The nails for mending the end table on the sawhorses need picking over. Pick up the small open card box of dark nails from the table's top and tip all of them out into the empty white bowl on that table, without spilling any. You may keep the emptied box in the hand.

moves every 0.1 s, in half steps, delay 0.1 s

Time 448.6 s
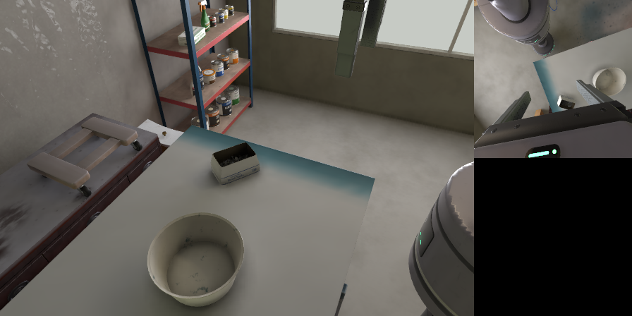C542 R546561377500600500444500417110e622505353

hold
R495506504497506500500
R489516509490514500500
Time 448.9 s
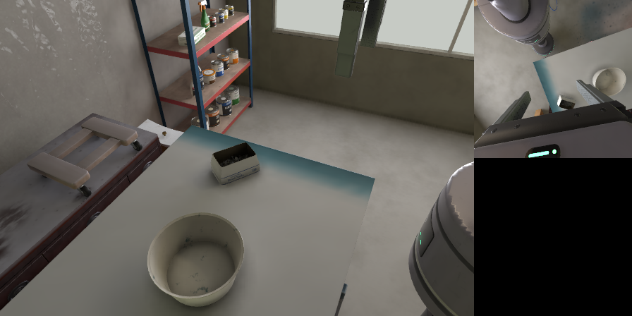C542 R546561377500600499442499418110e621505353

R481528516483524500500
R473538525479534502500
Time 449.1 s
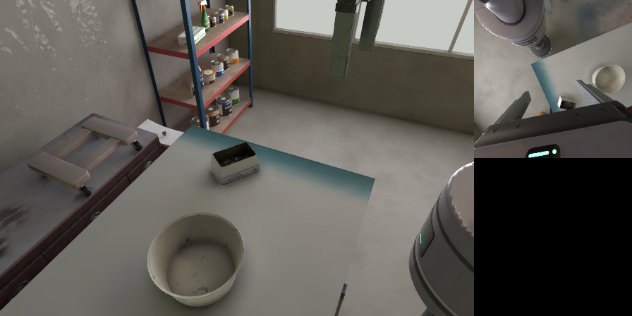C542 R544564378500600493435494424110e618505355

R466546527473540503500
R463550528470544503500
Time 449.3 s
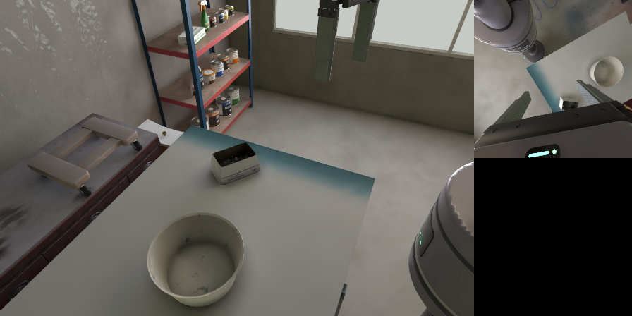C542 R540569381497598483425487436110e614507359

R462552529470546503500
R460552528470546503497
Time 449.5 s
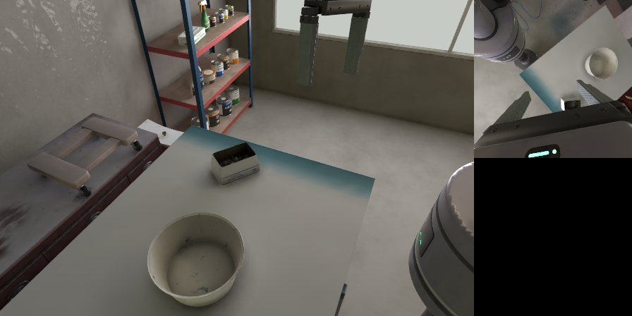C542 R536575384493596472415480452110e610508363

R460550528470546503500
R460550528470546503496
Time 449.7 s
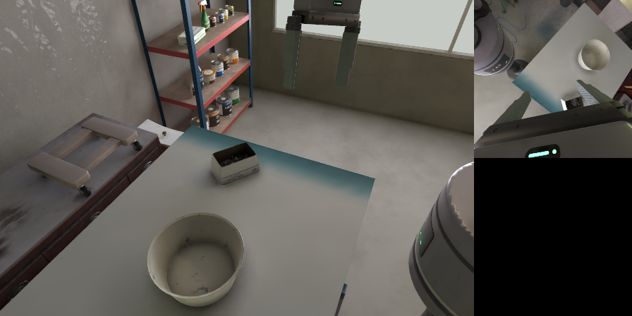C542 R532581387487592463408475470110e606510368

R457552529471548506500
R457552529471548506500
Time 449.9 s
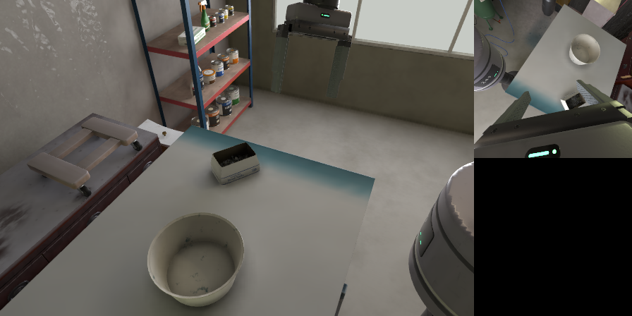C542 R527587391478587456405471490106e604513373

R457552529470548503500
R457552529470548503500
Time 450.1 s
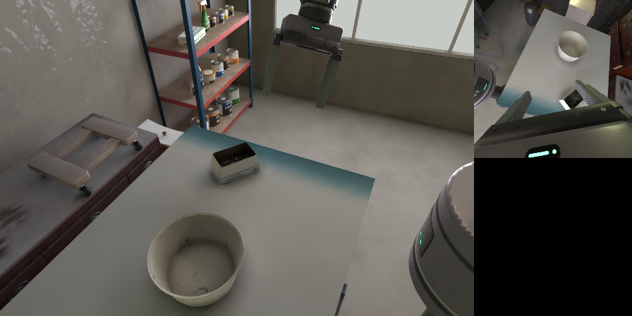C542 R522592394469581451405471511106e601515378

R456554527470546503500
R457554526470546503500
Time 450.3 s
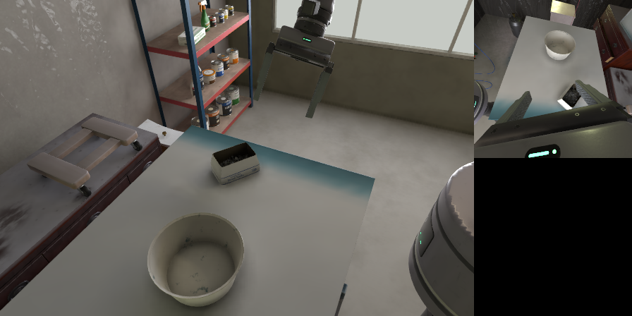C542 R517598397460575447409473531106e599518382

R457554526472548505497
R457554523472548505500
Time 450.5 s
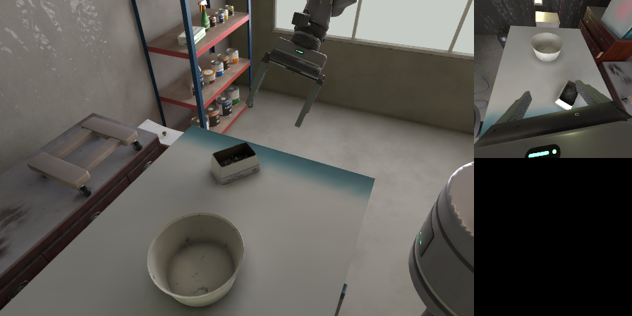C542 R512605400450569447416477549106e597521386

R457556519470548503500
R458558517470548503500
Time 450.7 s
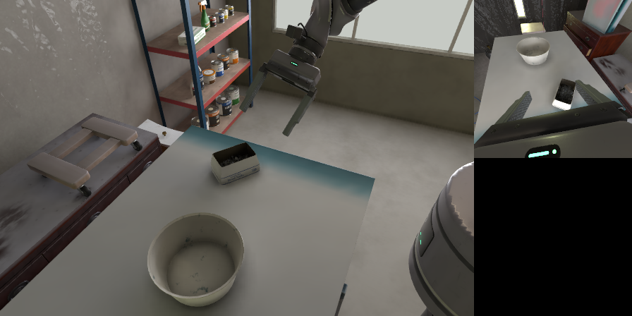C542 R508611402440562449427483566105e595524389

R459556513472546505500
R463552508475542504500
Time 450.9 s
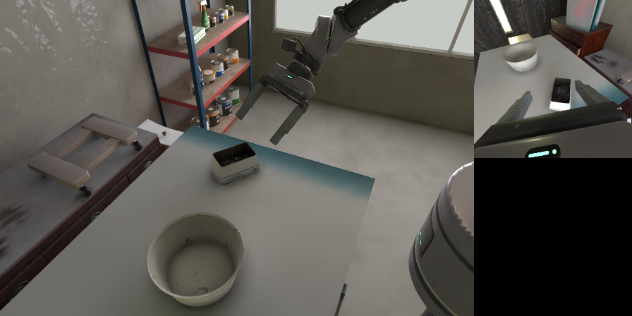C542 R503617403431556454440490579103e593527392

R473542503480534500500
R483530500487524501500
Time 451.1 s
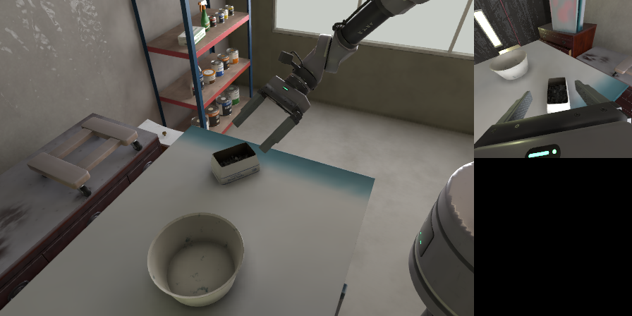C542 R500622404425552459451497587103e591530393

R490516497493514503500
R496506499497506500500
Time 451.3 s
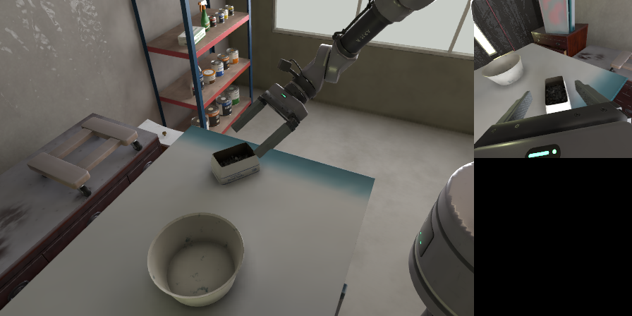C542 R499624404422550462456500590103e590531393

hold
hold
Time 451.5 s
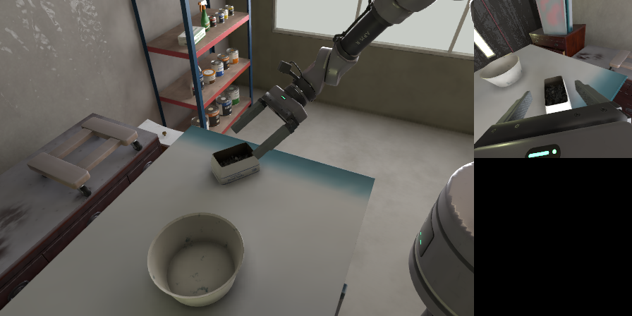C542 R498624404422550462456500590103e590531393

R498504499500500500494
R489522495
R480542490
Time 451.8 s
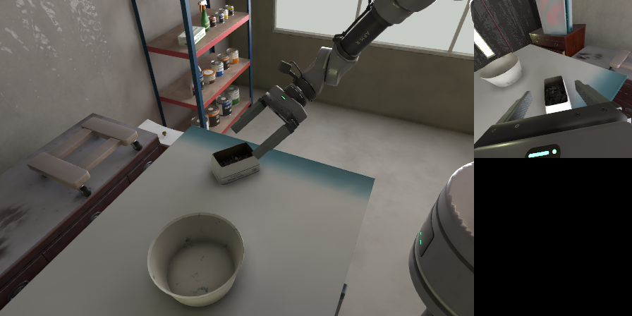C542 R498625404422550462456500590103e588532393

R471556489
R469564488
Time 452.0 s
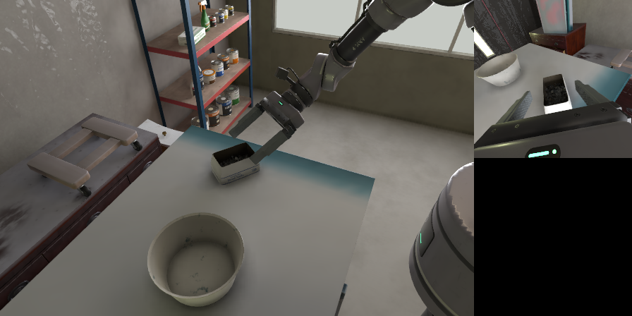C542 R495631402422550462456500590097e584536395

R477550491502502501494
R485530494
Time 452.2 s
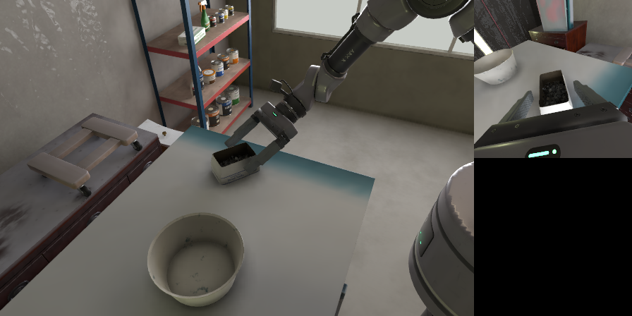C542 R492638401422550462456500590091e581541396

R494514498500502500494
hold
